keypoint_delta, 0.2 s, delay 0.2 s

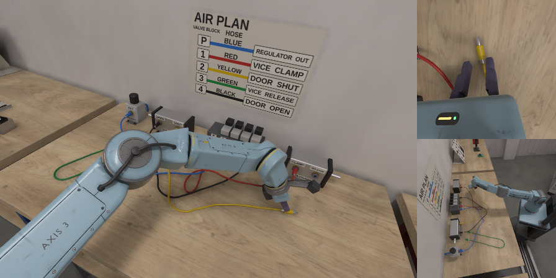R 277 525 382, 50 86 -8, -13 -2 -99, 27. Base. Camera 571, 5 60 79, 100 -8 0

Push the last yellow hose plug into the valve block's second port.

R514526499501500501501500501 B500500500
